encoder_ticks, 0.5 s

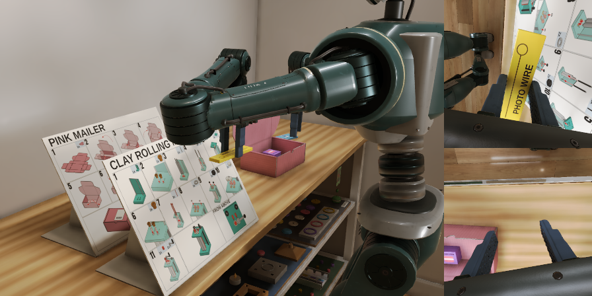R joints 51 62 -55 135 77 -101 56, 319 -232 199, 1 0 -100, -18 98 0, 60. L joints 73 46 -72 130 85 -102 -16, 335 153 233, 0 1 -100, 99 -13 0, 31. Torso joints 467. Base. Camera -167 1096 570, 47 -83 -30, -87 -49 2
2627,2754,1424,3589,2920,895,2687,60,2882,2572,1229,3522,3013,884,1861,31,467,0,0,2048

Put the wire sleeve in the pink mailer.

2627,2753,1423,3588,2920,895,2686,60,2882,2571,1228,3520,3013,884,1860,29,467,-1,-89,2050
